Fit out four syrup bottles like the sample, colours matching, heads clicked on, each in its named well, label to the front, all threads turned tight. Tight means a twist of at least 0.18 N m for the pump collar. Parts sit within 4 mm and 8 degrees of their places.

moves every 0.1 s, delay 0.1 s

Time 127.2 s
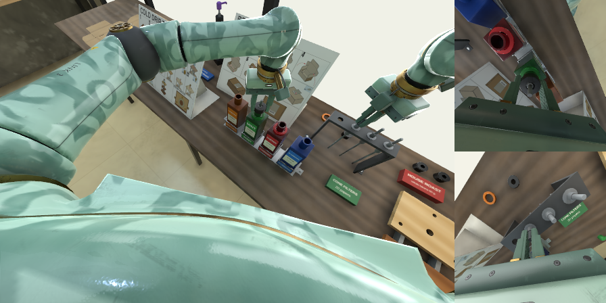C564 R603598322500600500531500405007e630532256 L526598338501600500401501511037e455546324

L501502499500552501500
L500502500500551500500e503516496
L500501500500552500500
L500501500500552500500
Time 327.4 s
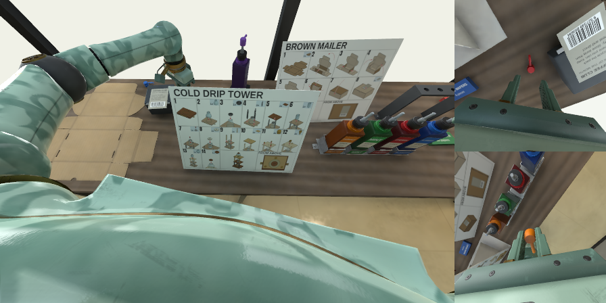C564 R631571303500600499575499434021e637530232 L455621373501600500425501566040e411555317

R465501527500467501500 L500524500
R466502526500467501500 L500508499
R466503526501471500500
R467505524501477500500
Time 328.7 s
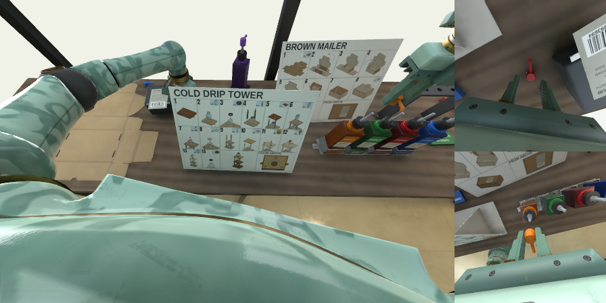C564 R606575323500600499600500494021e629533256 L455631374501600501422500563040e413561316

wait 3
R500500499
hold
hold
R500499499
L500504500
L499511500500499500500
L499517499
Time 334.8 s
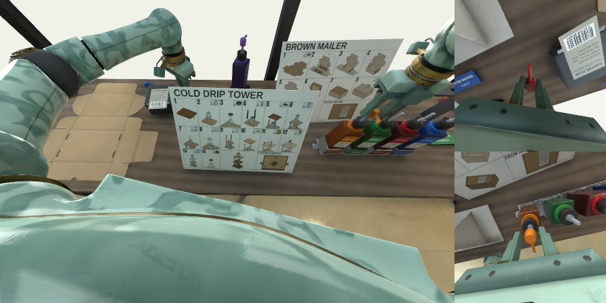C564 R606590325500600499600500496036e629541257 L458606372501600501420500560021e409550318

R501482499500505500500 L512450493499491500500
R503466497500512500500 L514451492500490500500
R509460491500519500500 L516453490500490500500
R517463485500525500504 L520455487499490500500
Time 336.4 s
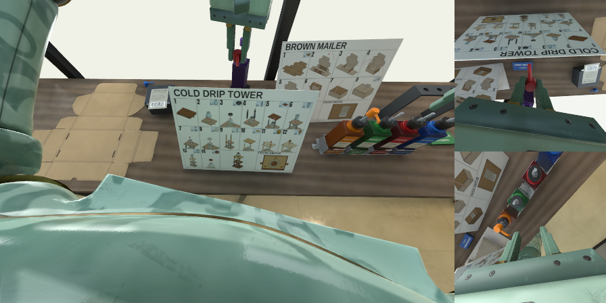C564 R625570309499600499577500436040e635530240 L506560345501600501405500530021e437515324

hold
hold
L500499499
hold
hold
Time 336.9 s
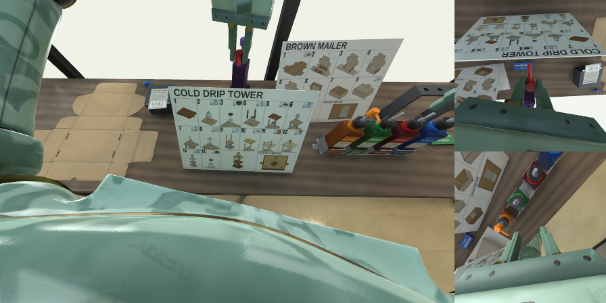C564 R625569309499600499577500436040e635530240 L507560345501600500405501530021e438516324

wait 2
B500501503
B500505511
B500509522
B500513534
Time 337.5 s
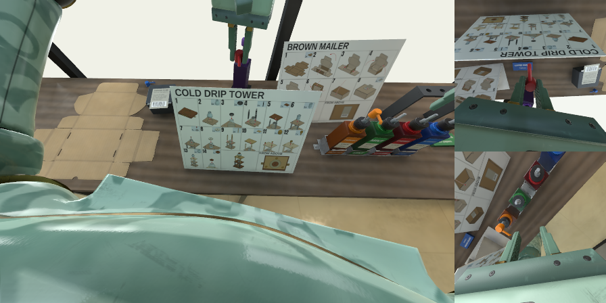C564 R625570309499600500577500436040e634530240 L507560345501600501405500530021e437516324

B499517545
R499499500 B499521554
B498524563
B498527569
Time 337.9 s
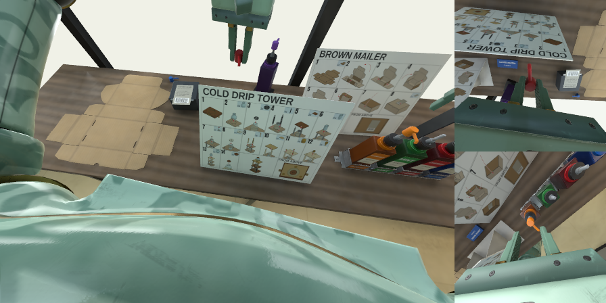C564 R625570309499600499577500436040e635530240 L507560345501600500405501530021e437516324

L498499499 B498528572
B498529574
B498529576
B498528574
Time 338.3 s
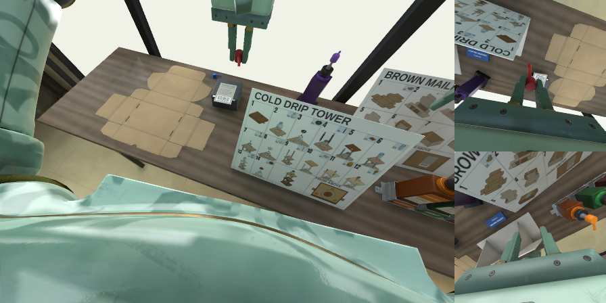C564 R625570309499600499577500436040e635530239 L507560345501600500405501530021e437516324

B498527570
B498525564
B499522557
B499518548
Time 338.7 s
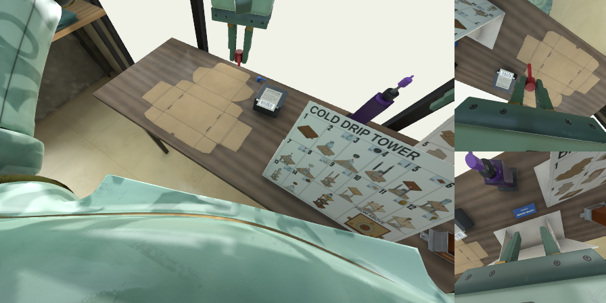C564 R625569309500600499577500436040e634530242 L507560345501600500405501530021e435516323

B500515539
B500511528
B500506516
B500502507
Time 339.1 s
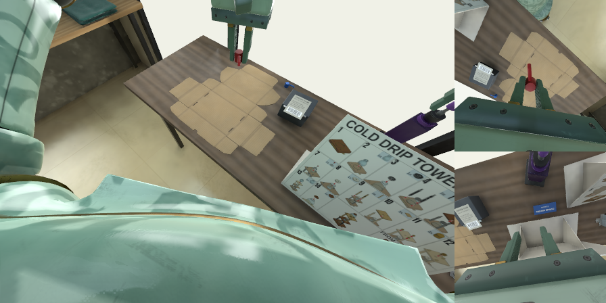C564 R625569309500600499577500436040e636529240 L507560345501600500405501530021e438516324

B503501508
B506502516
B510504527
B513506537
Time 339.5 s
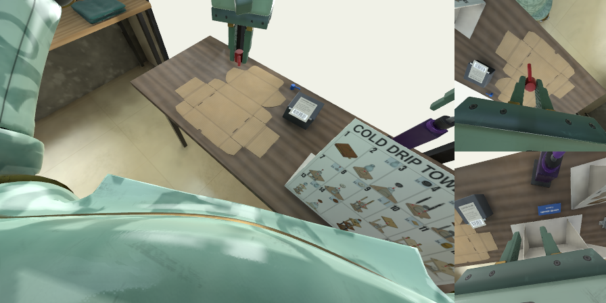C564 R625570309499600500576500436040e635530240 L507560345501600501405500530021e437516325

B516508545
B518509552
B520510558
B522511564
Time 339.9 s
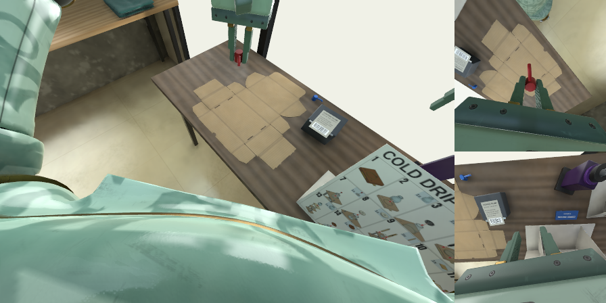C564 R625569309499600500577500436040e635530240 L507560345501600501405501530021e437516324

B523512567
B524512568
B524512569
B524512569
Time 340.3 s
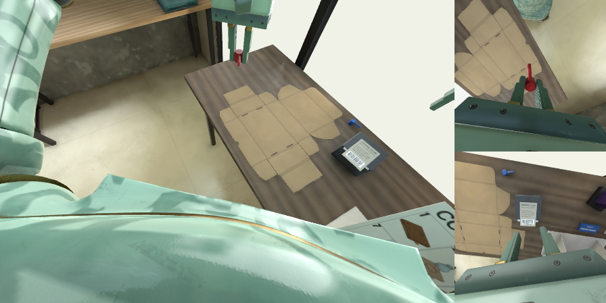C564 R625569309499600499577500436040e635530240 L507560345501600500405501530021e437516324

B522512566
B521511562
B520510556
B517508549
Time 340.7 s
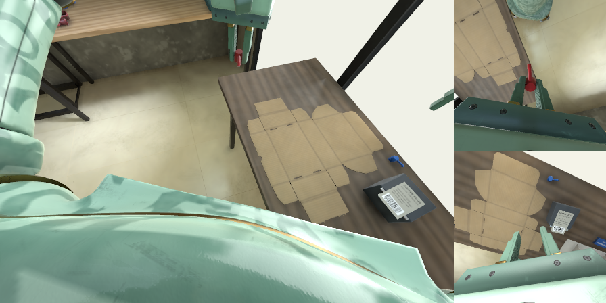C564 R625569309499600499577500436040e635530244 L507560345501600500405501530021e435516324

B514507541
B511505532
B508504523
B505502513
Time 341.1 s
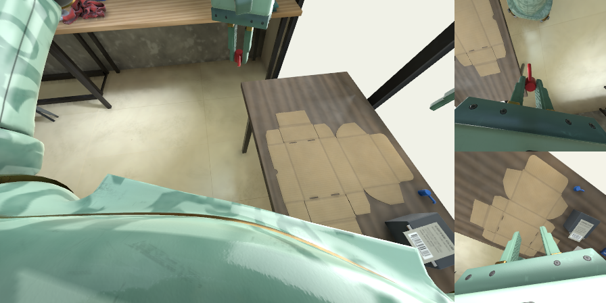C564 R625569309500600499577500436040e635530241 L507560345501600500405501530021e437516324

hold
hold
hold
hold
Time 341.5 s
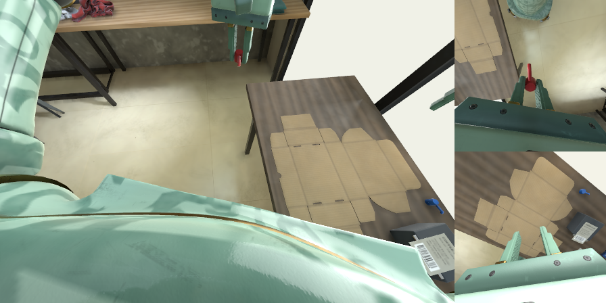C564 R625569309499600499577500436040e635530240 L507560345501600500405501530021e437516324

hold
hold
hold
R513499489500510500500
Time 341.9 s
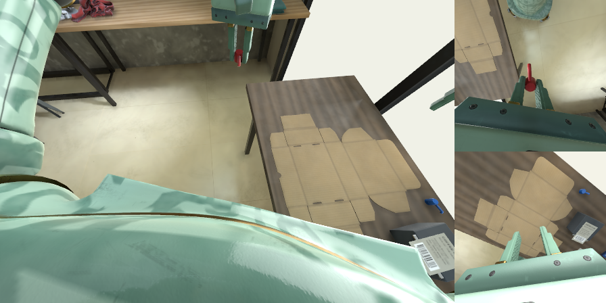C564 R625569309499600499577500436040e635530240 L507560345501600500405501530021e438516324

R527500479500521500500
R536501473500527500500
R540502470500530500500
R540504470500530500500
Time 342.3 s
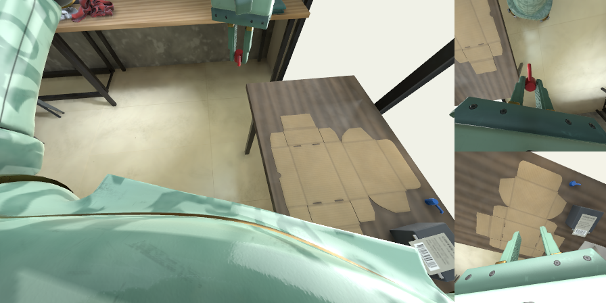C564 R635570302499600500557500418040e637530231 L507560345501600500405501530021e437516324

R539507470500530500500
R539512470500531499500
R538516471500531499500
R535522473500531500500
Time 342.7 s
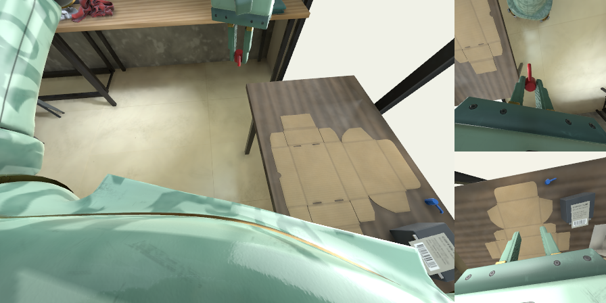C564 R653573289499600500513500401040e637532220 L507560345501600500405501530021e438516324

R532528476500530500500
R529533478499530500500
R525537480499530500500
R521541483500530499500
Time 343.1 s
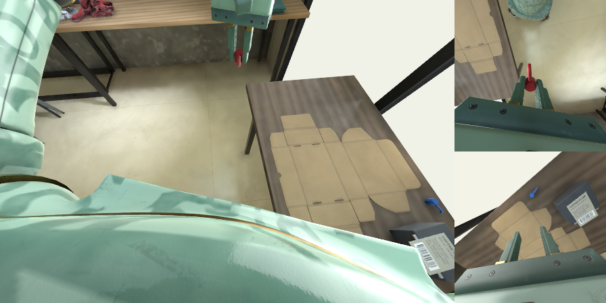C564 R668586278499600500466499406040e637533213 L507560345501600500405501530021e437516324

R518543487500530499500
R513546490500531499500
R510548492500530499500
R507547494500527500500
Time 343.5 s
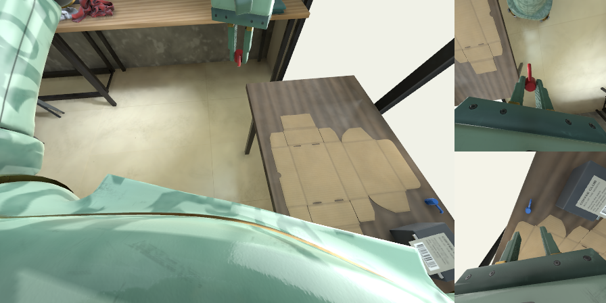C564 R676605272499600500426499433040e637536213 L507560345501600501405501530021e437516324

R504546497501524500500
R502544498501518499500
R501539498500511499500e500509517
R500523499500506500500
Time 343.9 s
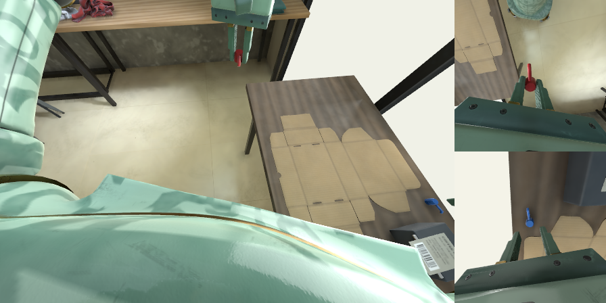C564 R679626270499600500407499464040e637540219 L507560345501600500405501530021e437516324

R500505501
hold
R499499500
hold
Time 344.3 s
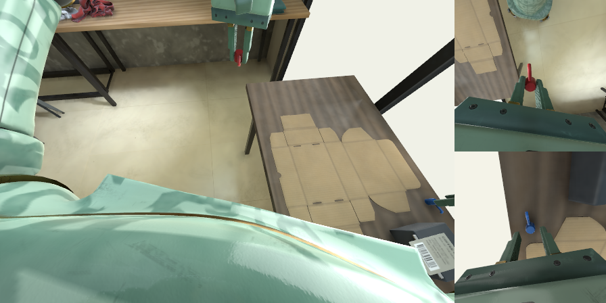C564 R679632269499600500405499469040e637541223 L507560345501600500405501530021e438515324

hold
R499500500
R499500501
hold
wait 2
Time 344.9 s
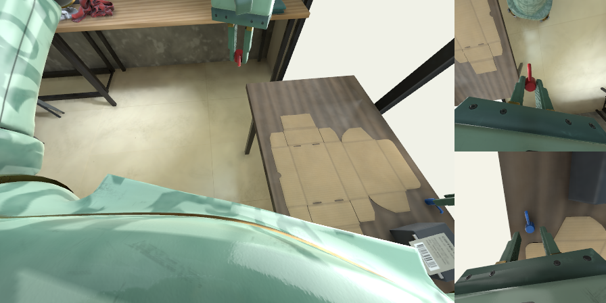C564 R679632270499600500405499469040e637542223 L507560345501600500405501530021e438516324

R500505499500499500500
R500513499
R500518500
R500520500
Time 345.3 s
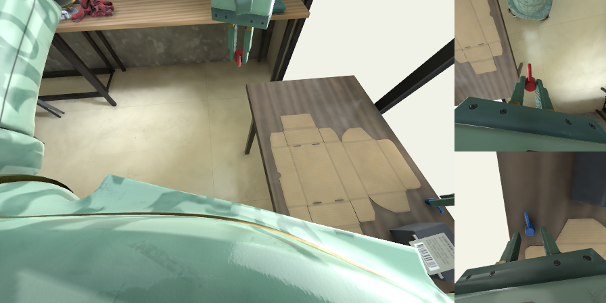C564 R679636270499600500405499468040e637543225 L507560345501600500405501530021e438516324

R500515500
R499508500
R499503499
R500501499
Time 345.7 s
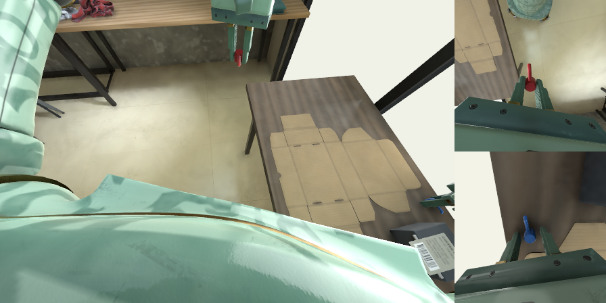C564 R679642270499600500405499468040e636546228 L507560345501600500405501530021e437516324

hold
hold
R500501499500500500474
hold
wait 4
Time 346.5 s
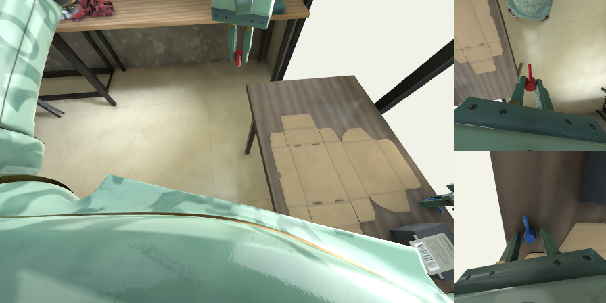C564 R679642270500600500405500468021e636546228 L507560345501600500405501530021e438516324

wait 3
R500501500500500500490
hold
hold
R499480501
R498460501500501500500
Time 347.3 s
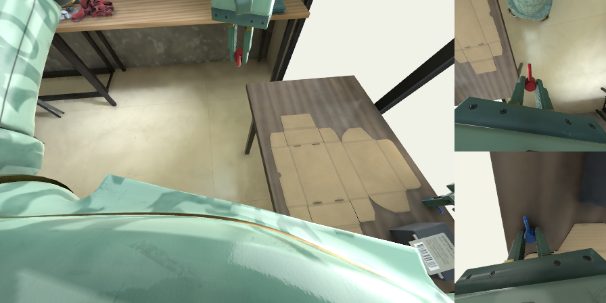C564 R679638270500600500405500468021e636544226 L507560345501600500405501530021e437515324

R495449502500502500500
R492447504
R489447507500502501500
R485448511500502501500
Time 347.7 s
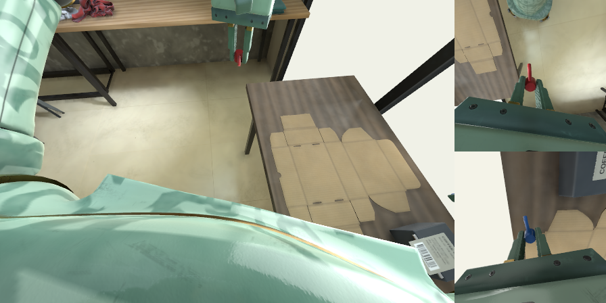C564 R676619272500600500405500470021e637538218 L507560345501600500405501530021e438515324

R480452514499502500500
R475455516499502500500
R470458519
R467462522500502501500
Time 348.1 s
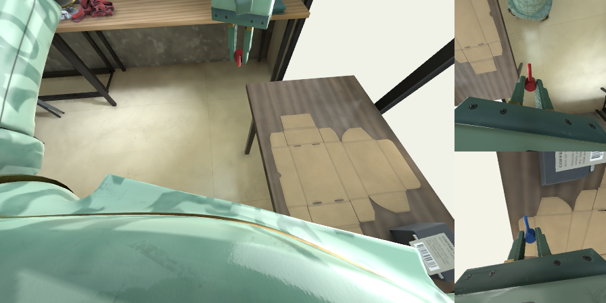C564 R667598278500600500404500473021e637535213 L507560345501600500405501530021e438515324

R464468524
R461472526500502501500
R459477528
R457480529500502500500e502494524
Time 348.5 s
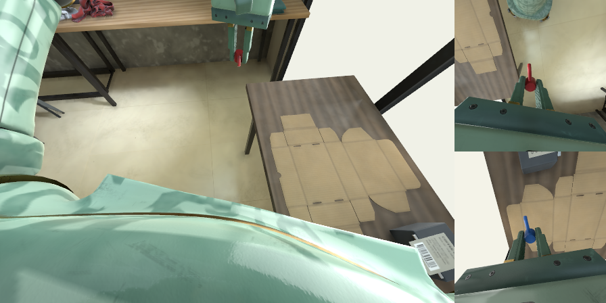C564 R650585289500600500403500475021e637534217 L507560345501600500405501530021e438515324

R457484529e500493527
R456487529500501501500e499493530
R456491529500502501500
R455493530
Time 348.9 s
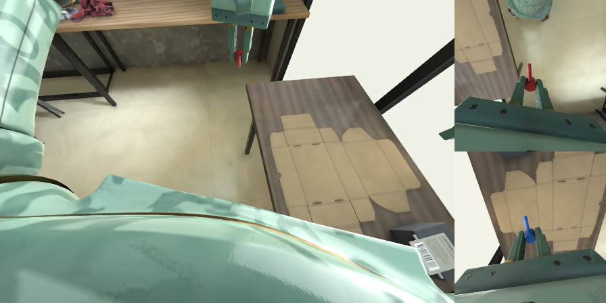C564 R631578302500600500402500478021e637531228 L507560345501600500405501530021e438515324

R455495530500502500500
R455497530
R456499529500501501500
R457499528501502501500
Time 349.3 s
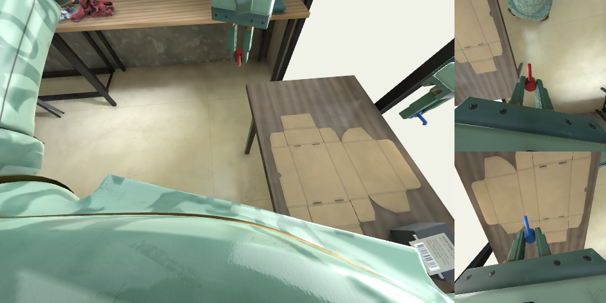C564 R611577315500600499402500480021e634528245 L507560345501600501405501530021e438515324

R464499524
R472499519
R484500510
hold
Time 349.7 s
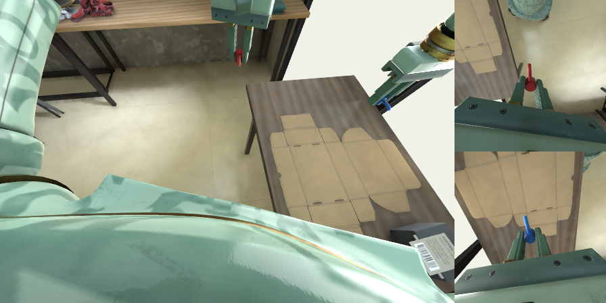C564 R597577325500600500402500482021e628526259 L507560344501600500405501530021e438515324

hold
hold
hold
hold
B499499498
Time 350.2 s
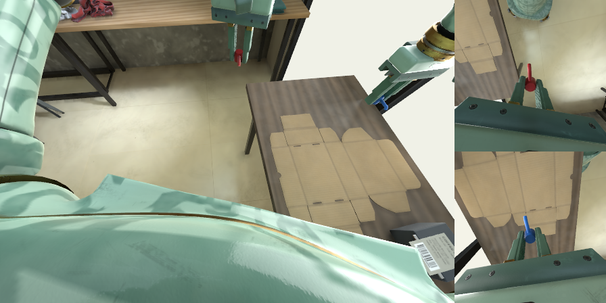C564 R597577325500600500402500482021e627526260 L507560344501600500405501530021e438515324

B495497493
R500499499 B489493486
B483490478
B478487471
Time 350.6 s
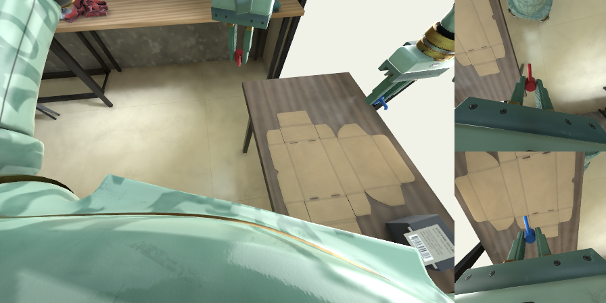C564 R596577325500600500402500482021e627526261 L507560344501600500405501530021e437515324

B473484464
B469481458
B464479453
B460477449
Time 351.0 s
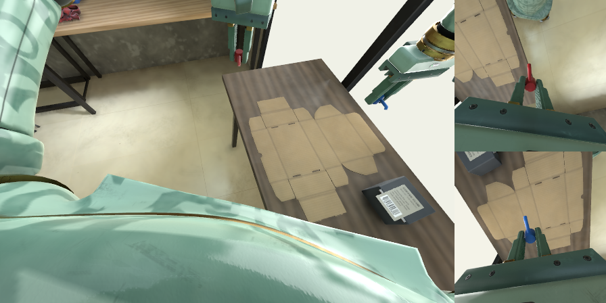C564 R596577325500600500402500482021e626526264 L507560344501600500405501530021e435515325

B458476445
B456475441
B454474439
B453473438
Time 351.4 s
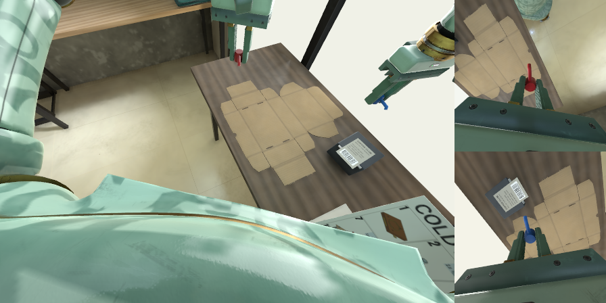C564 R596577325499600500402499482021e625526265 L507560344501600500405501530021e434515325

B453473439
B453474439
B455475441
B457475443
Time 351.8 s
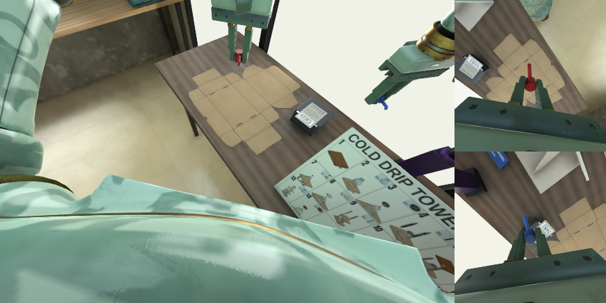C564 R596577325499600500402499482021e625526266 L507560345501600500405501530021e434515325

B460477448
B463479452
B468481457
B472483463
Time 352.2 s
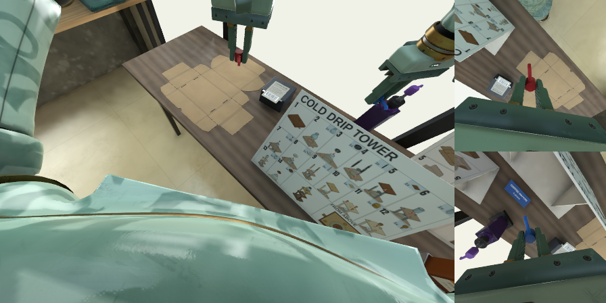C564 R596577325499600500402499482021e625526264 L507560345501600501405501530021e435515325

B477486470
B482489476
B488492483
B494496491
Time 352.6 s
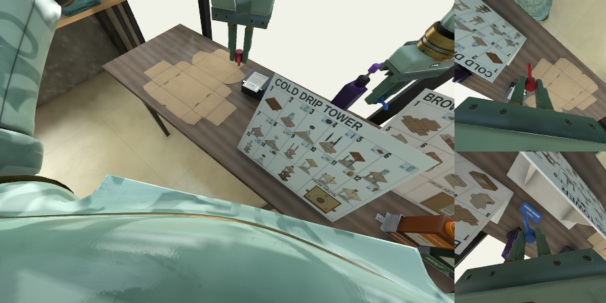C564 R596577325499600500402499482021e626526262 L507560345501600501405501530021e436515325

B498498496
B500494493
B501487485
B501480476
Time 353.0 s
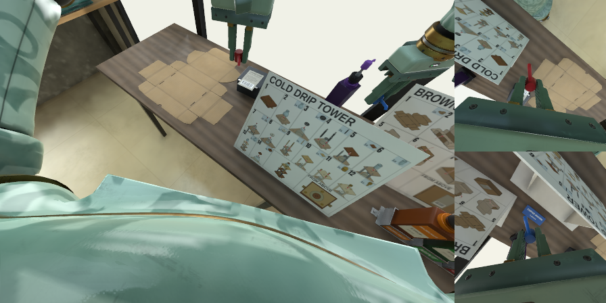C564 R597576325500600500402500482021e627526260 L507560344502600500405501530021e437515323

B500473468
B500466461
B500461454
B500457448
